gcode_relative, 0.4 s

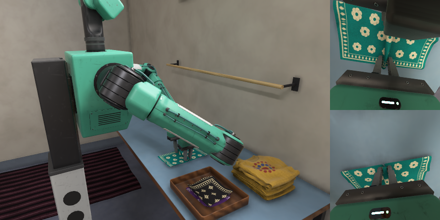R 470 -14 14, 0 12 -99, -100 0 0, 17. L 470 85 14, -1 -12 -99, -100 0 1, 17. Base. Camera -109 -902 637, 43 85 -31, 89 -46 -3

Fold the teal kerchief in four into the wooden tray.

T1 G91 G1 X0.0 Y0.1 Z0.0 A-0.4 B0.1 C0.0 S7.0
T2 G91 G1 X0.6 Y-0.2 Z0.1 A0.0 B-0.1 C0.0 S7.1
